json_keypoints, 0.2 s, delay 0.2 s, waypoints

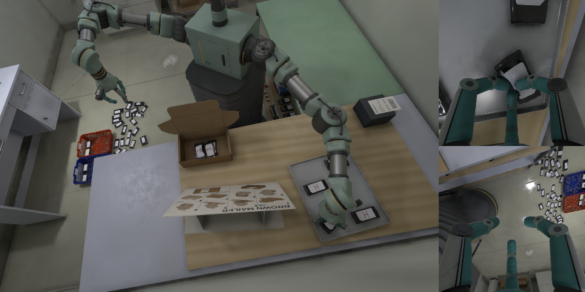R 465 -314 1059, 0 0 -100, -6 -100 0, 50, tips 0 -33 147, 28 16 147, -29 16 147. L 456 724 856, 6 20 -98, 26 94 21, 13, tips 0 16 133, 12 -7 134, -12 -7 134. Base. Camera 698 496 1785, -30 -32 -90, -52 84 -13
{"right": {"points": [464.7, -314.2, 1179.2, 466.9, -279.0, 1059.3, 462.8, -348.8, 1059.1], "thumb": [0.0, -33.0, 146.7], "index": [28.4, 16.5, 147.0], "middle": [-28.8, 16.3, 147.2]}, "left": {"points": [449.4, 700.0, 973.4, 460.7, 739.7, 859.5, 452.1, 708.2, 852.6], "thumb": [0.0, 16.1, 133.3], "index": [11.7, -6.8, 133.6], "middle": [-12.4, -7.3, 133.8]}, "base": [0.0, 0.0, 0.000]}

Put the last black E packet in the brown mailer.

{"right": {"points": [463.6, -314.4, 1179.2, 466.6, -278.8, 1059.3, 462.4, -349.6, 1059.1], "thumb": [0.0, -34.0, 146.8], "index": [28.2, 16.7, 147.5], "middle": [-29.2, 16.4, 147.0]}, "left": {"points": [448.4, 697.6, 1011.4, 458.1, 730.9, 896.2, 452.9, 712.1, 892.0], "thumb": [0.0, 14.4, 132.5], "index": [1.6, -0.6, 133.0], "middle": [-2.8, -2.4, 132.7]}, "base": [-0.1, 0.1, 0.000]}
